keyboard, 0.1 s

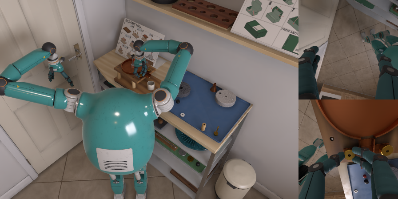R -63 1051 1229, 0 100 0, 72 0 69, 14, tips 0 -16 145, 12 16 146, -12 16 146. L -539 959 1061, 1 100 0, 93 -1 -37, 126, tips 0 75 145, 12 -74 147, -12 -74 147. Base. Camera 1198, 0 73 69, 100 0 0

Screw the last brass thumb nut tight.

R> e12 x14 thumb 0 2 -1 index 0 -1 0
